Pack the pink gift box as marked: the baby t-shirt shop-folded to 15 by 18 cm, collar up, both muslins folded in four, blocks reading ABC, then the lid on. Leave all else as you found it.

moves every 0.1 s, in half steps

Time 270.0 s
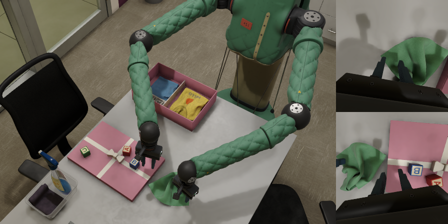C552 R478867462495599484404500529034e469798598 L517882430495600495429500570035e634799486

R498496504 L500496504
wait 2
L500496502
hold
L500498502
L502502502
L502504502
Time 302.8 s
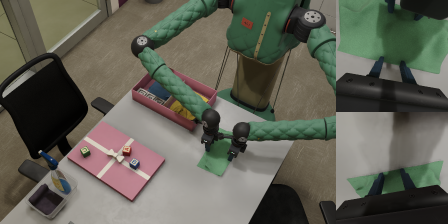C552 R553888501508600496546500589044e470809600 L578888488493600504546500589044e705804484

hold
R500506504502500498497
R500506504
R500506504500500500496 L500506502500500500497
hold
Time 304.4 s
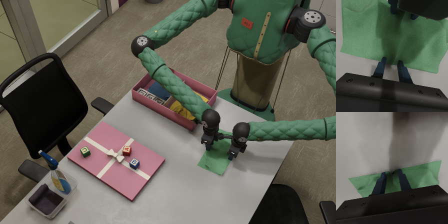C552 R552888501507600496546500589032e470809599 L578888488493600504546500589032e705804484

hold
hold
R500506504502500500500
R500508504502500500496 L500506502500500502497
hold
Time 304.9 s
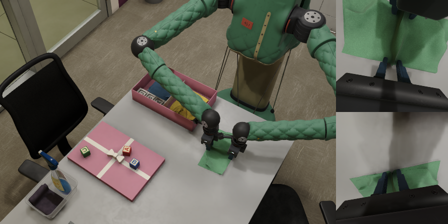C552 R552888501508600496546500589025e470809600 L578888488493600504546500589025e705804484

hold
hold
R500506506502500500496 L500506502500498500496
hold
R502508504
hold
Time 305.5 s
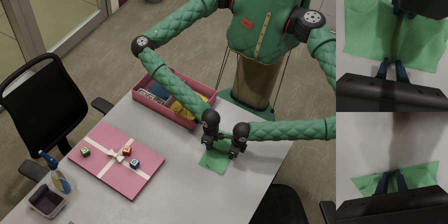C552 R552888501507600496546500589022e470809599 L578888488492600504546500589022e705804484

R500508504500500498497 L500508502498500500497
hold
L500506502
hold
R502506506502500500496 L500506502500500500496
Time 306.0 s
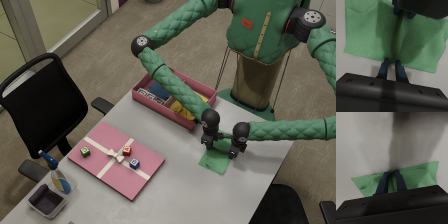C552 R552888501508600496546500589016e469810600 L578888488493600504546500589016e705804484

hold
R500508504
hold
R500506504500500498497 L500506502498500500497
L500506502500500500497
hold
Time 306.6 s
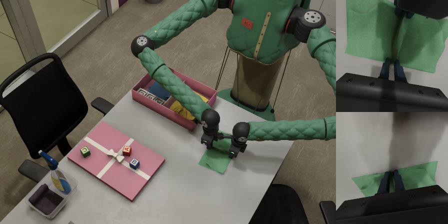C552 R552888501508600495546500589013e469810600 L578888488493600504546500589013e705804484

R502508506
R502508504502500500493 L500508502498500502493
R500508504502500500493 L500508502498500500493
R500508504500500500495 L500506502500500500500
L500506502
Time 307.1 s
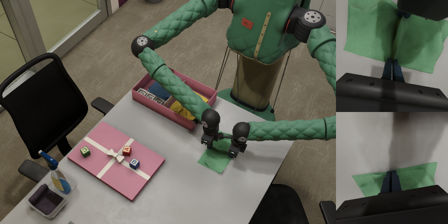C552 R553888501508600495546500589002e470810600 L578888488492600504546500589005e705804484

hold
hold
hold
L500508502
hold
L500506502
hold
hold
R500506506
hold
R500508504
hold
hold
hold
hold
L500508502
hold
L500506502
hold
hold
hold
hold
R500506504
hold
R500508504 L500508502
hold
L500506502
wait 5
R500506504
hold
R500508504
hold
hold
L500508502
hold
L500506502
hold
hold
hold
R500506504
hold
R500508504
hold
hold
L500508502
hold
hold
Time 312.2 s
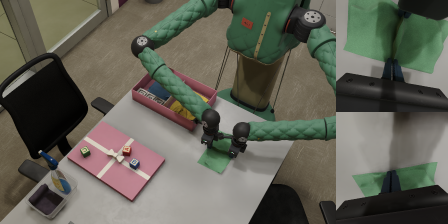C552 R553888501508600495546500589002e470810600 L578888488492600504546500589005e705804484

hold
R500506504 L500506502
hold
hold
R500504504 L500504502
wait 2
R500502504 L500502502
hold
R500500504 L500500502
hold
R500498504 L500498504
R500494504 L500494504
R500490504 L500490502
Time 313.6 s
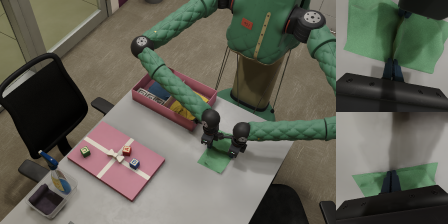C552 R553888501508600496546500589002e469809600 L578888488492600504546500589004e706804484

R500486504 L500486502
R500482502 L500482504
R500478502 L500478504
R500476502 L500474502
R500474502 L500472502
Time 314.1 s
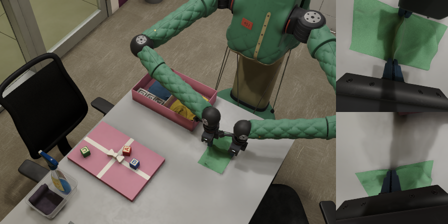C552 R553883501508600496546500589002e469807600 L578883488492600504546500589004e706803484

R500474502 L500474502
R500476504 L500478502
R500482504 L498482502
R500488502 L498486502
R500492502
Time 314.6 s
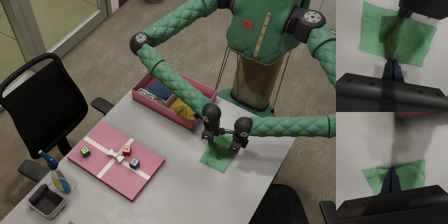C552 R553878501508600496546500589002e468805600 L578878488492600504546500589004e707801484

hold
hold
hold
hold
hold
L498498504
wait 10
R500494502 L500494502
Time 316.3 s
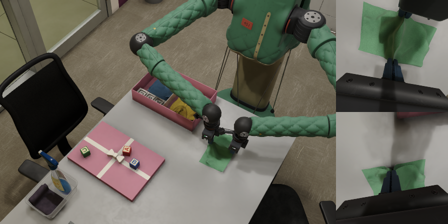C552 R553878501508600496546500589002e468805600 L578879488492600504546500589004e707801484

R500490502 L500490502
R500484502 L500482502
R500480502 L498476504
R500472502502498500500 L498470504e488488497
R498464504 L498462502
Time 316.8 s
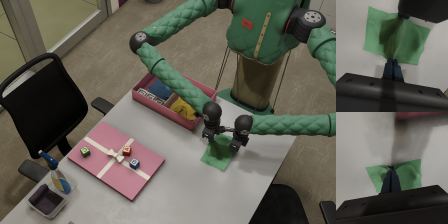C552 R553874501508600496546500589002e468803600 L578874488492600504546500589004e707799484

R498454502500500500500 L496454502
R496450502 L494450502
R494444500 L492444502
R490442500 L490442502
R482444501e500474498 L484444501
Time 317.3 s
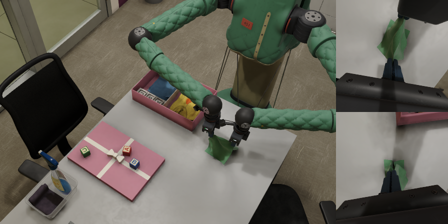C552 R551861501508600496546500589002e467796601 L576861488492600504546500589004e706794484

R474446501500502500500 L474446499e466478492
R468452502 L466452502500502498500
R460456504500502500500 L460456502
R454466506500502500500 L452466504500502500500
R450476510500502500500 L448476506500504500500
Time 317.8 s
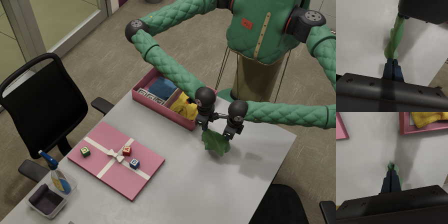C552 R542849501508600496547500588002e463789606 L567849488493600504547500588004e697788482

R447484515500504500500 L446484511498504500500
R447488517500504500500 L445488515498504500500
R447490519500504500500 L445490517e436502493
R447492521500504500500 L445492519500504502500
R447494523 L445492519
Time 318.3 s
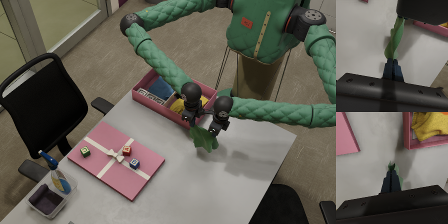C552 R527846505508600496550500586002e457787615 L551846491493600504550500586004e682787480

R449496524500502500500e493512512 L447496523500502500500e434504499
R449494526500504500500e485508531 L449496524500502500500e436502499
R449496530 L449496526500504500500e438506501
R449494530498502500500 L449494528e432502503
R449498532 L449496530
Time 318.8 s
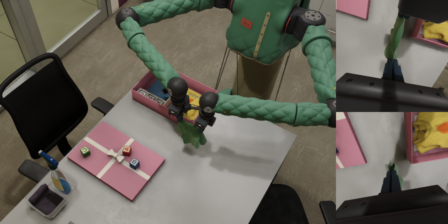C552 R513846512508600496552500585002e451788627 L537846497493600505552500585004e666786480

R451498532500502500500 L449498530498502500500
R451494530 L449496528
R451498530502504502500 L451498530500502502500
R453498530 L451498530
R455496532500502500500e488504535 L453498528500502500500
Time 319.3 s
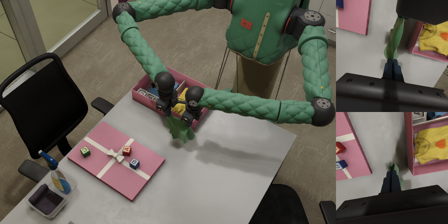C552 R499846520507600496554499584002e446789639 L523846505493600504554500584004e652787482

R455496532e490502533 L453496530
R453496532e490506533 L451496532500502502500
R453498530500502500500e491510530 L455498530
R455496530e491508530 L455496530500502500500
R455498532e491508530 L455498530
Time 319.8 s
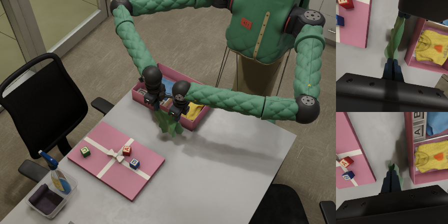C552 R486846529508600495555499583002e442788651 L509846513493600505555500583004e637787485

R455498532e491506530 L453498532
R455496532e493506530 L455496532
R456496534500502502500e495504528 L456496534
R458496534 L457498532
R456496534 L458498534500502502500
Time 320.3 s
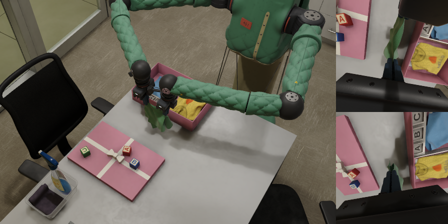C552 R472846538507600495556500583002e440788664 L496847522494600505556500583004e623787490

R457496532 L458496534e443508525
R457498532 L458496534e441504527
R458496534 L456498534
R458498536500502500500 L458500534
R458498536 L458498536
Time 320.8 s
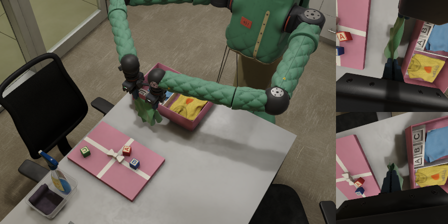C552 R460846547507600495556500583002e439788675 L483847531493600505556500583004e610787496

R462498534 L462498534
R466498534e498508506 L465498532e449506530
R475498531 L473498531
R483500531 L483500531
R491498526 L491500526
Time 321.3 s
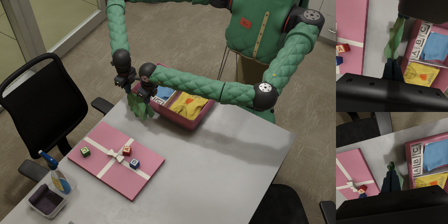C552 R451847556507600495556500583002e438789685 L474847540493600505556500583004e600787502

R495500522 L497500522
R499500514 L499500514
R500498508 L500498508
R502496504 L502498504
hold
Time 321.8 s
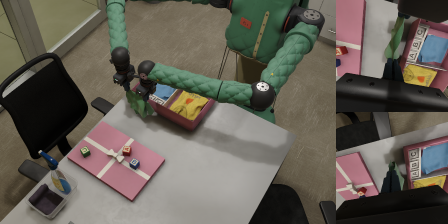C552 R449848559507600495556500583002e438789688 L473848544493600505556500583004e598788503

hold
hold
hold
hold
R504498500 L504496500
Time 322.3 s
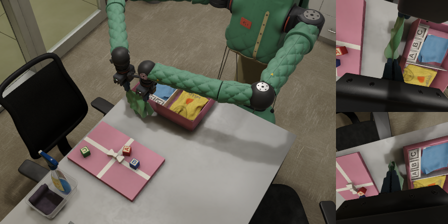C552 R449848559507600495556500583002e438789689 L473848544493600505556500583004e598788503

L506496498
R504496500
hold
L502496502
hold
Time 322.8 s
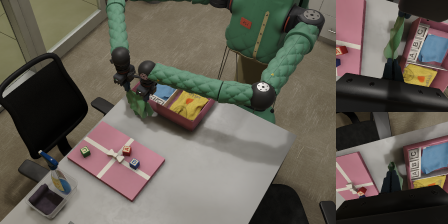C552 R450848559507600495556500583002e438789688 L473848543493600505556500583004e599788503

hold
hold
R504496500
hold
hold
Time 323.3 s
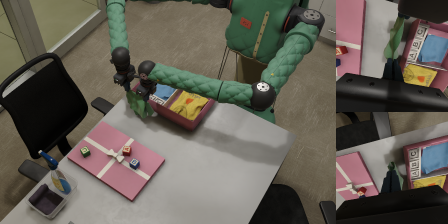C552 R450848559507600495556500583002e438789688 L473848543493600505556500583004e599788503

hold
hold
R502498502500500498500 L504494502500500498500
R504500502498500496500 L502490502498500496500
R504504502494500494500 L500486502496500496500
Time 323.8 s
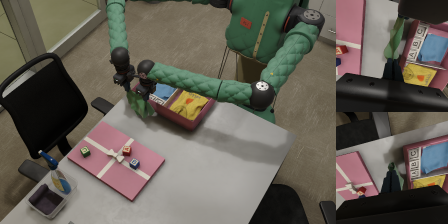C552 R450848559509599494556500583002e438789689 L473847543495600504556500583004e598787503

R504506502492500490500 L500482504496500494500
R504508502491500486500 L500476506494500490500
R506512502489500486500 L500474508491500488500
R508514502489500486500 L498476508491500488500
R508510500489500484500 L496476508493500488500e463478532
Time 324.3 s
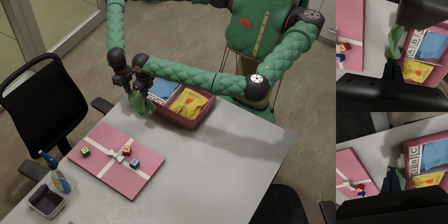C552 R451852560521597485556500583002e439793694 L472842545504600497556500583004e592782508

R506510500491500486500 L496476508494500490500e463480532
R508508502491500488500 L496480508494500492500
R508502500494500492500 L498488506496500494500
R506500500496500494500 L500490504498500496500
hold
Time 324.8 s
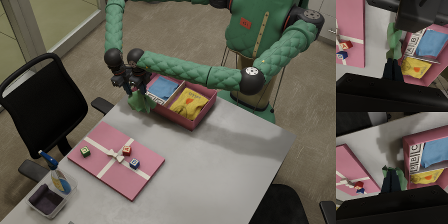C552 R452854560530593480556500583002e439796697 L471838547510599493556500583004e587777512

hold
hold
hold
hold
hold
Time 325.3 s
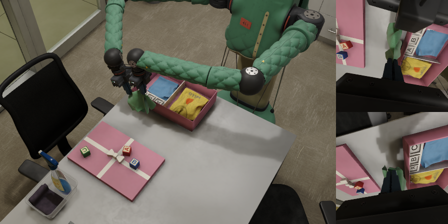C552 R452854560530593480556500583002e439796697 L471839547510599493556500583004e587777513

hold
hold
hold
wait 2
R502496502502500502500 L504498500
R502494502502500504500 L506500500500500504500
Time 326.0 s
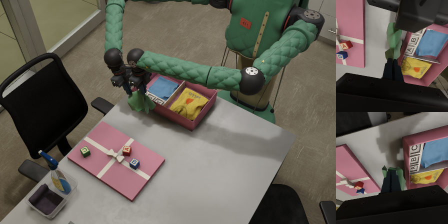C552 R452854560530593480556500583002e439796697 L471839547510599493556500583004e587777512

R500492502504500508500 L508504498502500506500
R500490504507502512500e497488482 L512508497506500508500
R502488506509502514500e499488478 L514512499506502510500
R502486508511500514500 L514514499507502512500
R504486508511500516500 L512512501507500512500
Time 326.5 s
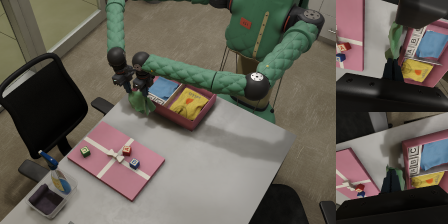C552 R451852561520597486557500582002e439792695 L473841546502600498557501582004e593780507

R504490510509500516500 L514522503504500510500
R504486508507500512500 L510512506502500510500
R506488508504500510500 L510510506502500508500
R506492506502500508500 L508506504502500504500
R504494504 L506504502502500502500
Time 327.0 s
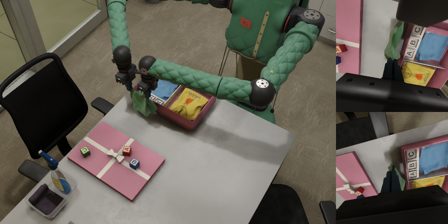C552 R452850563509599491557502582002e439791694 L475846547495600501557502582004e598785504

hold
R502496502 L502498502
hold
hold
R504496500
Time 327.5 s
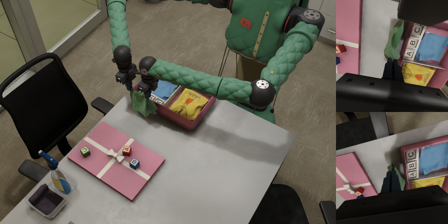C552 R452850563509599492557502582002e439791694 L475847547495600501557502582004e598785503

hold
hold
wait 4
R504496502 L504496502
R506498504500500502500 L506498504500498502500
R506498508 L508500508
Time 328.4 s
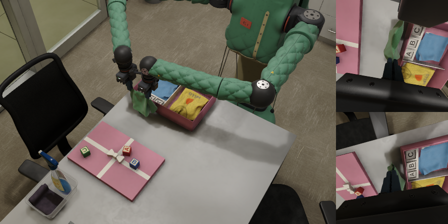C552 R453850563508599492557502582002e439791694 L476847547494600501556502583004e598785503

R509500512500498502500 L511502512500498504500
R513502513500498504500 L513502517500498504500
R515504517500498504500 L515504519500498504500
R517506521500496504500 L517506523498496506500
R519508523498496504500 L519508525
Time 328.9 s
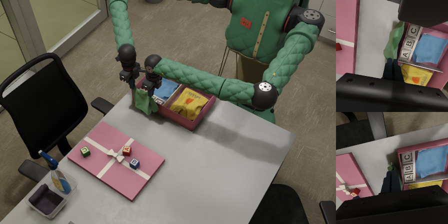C552 R456852568505600492554504584002e439791698 L479849553490599500554505584004e600787502

R519508523498496504500 L519510529498496504500
R517508525496496504500 L519510529496496504500e496508502
R517508523494496504500 L519510527496496504500e492504504
R519506523494496504500 L519510527494496504500e494504504
R519508525494496504500e503508520 L521514527494496504500e490510504
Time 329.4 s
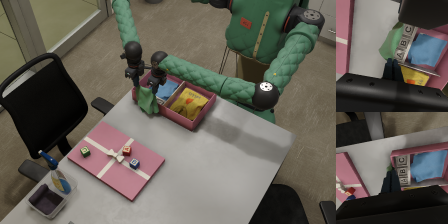C552 R460856575502599487551510586002e440792705 L484853560486599496550511586004e602787501

R517510523494498504500 L519512527494496504500e492512504
R517506523494498504500 L519510525494496504500e492508504
R519514525496498504500 L521516527496498504500e492512504
R517512523496498504500 L519514525496498502500e490510506
R519512523496500502500 L519514525496498502500e492510504
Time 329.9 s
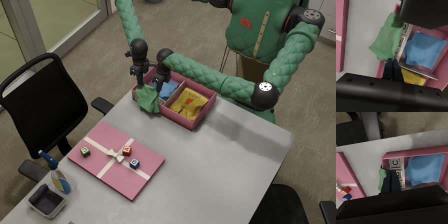C552 R464860581498599483549516586002e442792713 L489858567483598491547516587004e601787501

R519512525496500502500 L519516527496500502500
R519510525496500502500 L519514525496500502500
R519516525496500502500 L519518525498500502500
R519514523496500502500 L519516525498500502500
R519514525 L519518525498500502500
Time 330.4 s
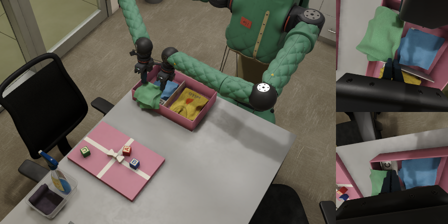C552 R469864588496598479548520585002e443793720 L493863574481598488547520586004e600789502

R519514525 L519516525498500502500
R519514525498500502500 L519516525
R519514527 L519516525
R519516527500502500500 L519516523500502500500
R521514525 L519516523e490508506
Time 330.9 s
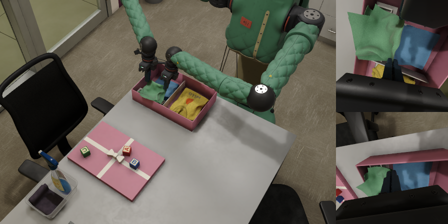C552 R473869595496598479549521585002e445795726 L498868581481597487547521586004e599792502

R521512525 L519516523500502500500e490508506
R519512525502502498500 L519514523
R519514525 L519514523500502498500
R521514525500502498500 L519514523502504498500
R521514525500504500500 L519514525
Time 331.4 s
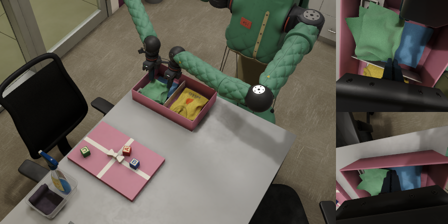C552 R478874602497598479551519584002e447796731 L502873587481598489549519585004e598794503

R521512525502504500500 L519516523500502498500
R519514525502502498500 L519516523502502498500
R519516525502502498500 L517516523502504498500
R519514525502502498500 L517516523502504498500
R519514525504502498500 L519516523504502498500
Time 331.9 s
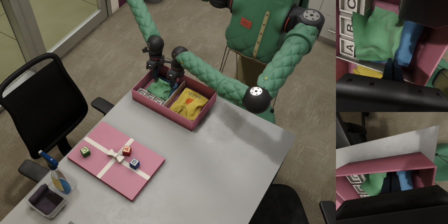C552 R483878608498598481553517583002e449796736 L507878593483598490552517584004e596798505

R521514527504502498500 L519516523504502498500
R521512525506502496500 L519512521504504496500
R519508523506504496500 L517510519506504496500
R517504519506504496500 L515506517508502496500
R515502515506502496500 L513504513508502496500
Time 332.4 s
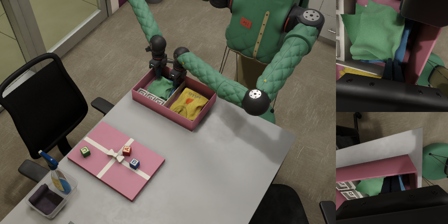C552 R488881614501599486556511582002e450797738 L511882599487599496555511583004e596803505

R511502512506500496500 L511502512506502496500e498508502
R508502508506500496500 L508500508
R506500506 L506498506502500498500
hold
hold
hold
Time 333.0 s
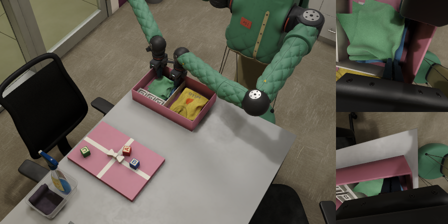C552 R489882616503599489556507582002e450797738 L512882600489599499555507583004e597804505

R502496500500500500510
R502496500502500500508 L502498500502502500506
hold
R502498500502500498506 L502498500502500500514
R502498500504500498500e493496486 L504496500504500498500
